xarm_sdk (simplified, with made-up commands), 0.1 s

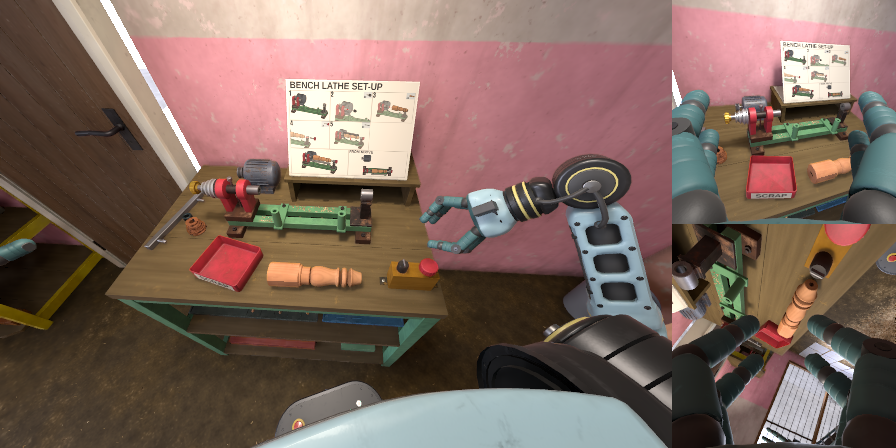R 346 -299 228, 38 54 -75, -92 9 -39, 36, tips 19 -26 131, 19 26 131, -19 26 131, -19 -26 131. L 387 308 406, 77 -63 -8, -62 -77 11, 112, tips 19 66 131, 19 -66 131, -19 -66 131, -19 66 131. Base. Head -16 49. Camera 126 -22 587, 63 -18 -76, -28 -96 0
right.set_servo_cartesian([345.6, -299.0, 227.9, -152.5, 32.0, -80.4])
right.set_gripper_position(277)
right.move_thumb(18.6, -26.5, 130.8)
right.move_index(18.6, 26.1, 130.9)
right.move_middle(-18.6, 26.1, 130.9)
right.move_ring(-18.6, -26.1, 130.9)
left.set_servo_cartesian([386.7, 307.6, 405.7, 127.1, -82.1, 13.7])
left.set_gripper_position(850)
left.move_thumb(18.6, 66.1, 131.0)
left.move_index(18.6, -66.2, 131.0)
left.move_middle(-18.6, -66.2, 131.0)
left.move_ring(-18.6, 66.2, 131.0)
base.move(0.0, 0.0, 0.0)
head.move(-16.5, 49.3)

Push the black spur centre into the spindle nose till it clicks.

right.set_servo_cartesian([340.7, -305.4, 188.1, -164.0, 38.5, -93.3])
right.set_gripper_position(280)
right.move_thumb(18.6, -26.7, 130.8)
right.move_index(18.6, 26.4, 131.0)
right.move_middle(-18.6, 26.4, 131.0)
right.move_ring(-18.6, -26.4, 131.0)
left.set_servo_cartesian([386.7, 307.6, 405.7, 127.0, -82.1, 13.8])
base.move(0.1, 0.0, 0.0)
